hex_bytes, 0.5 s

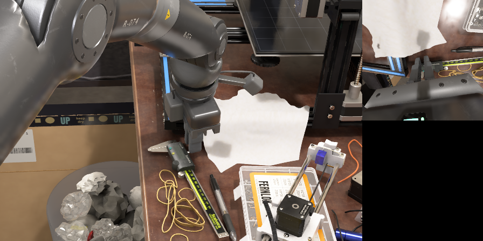R 42 607 819, 3 98 22, 32 20 -93, 10. Camera 636, 2 57 82, 100 -4 0

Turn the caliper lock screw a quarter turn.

7EC8198817ED8177F9E8C
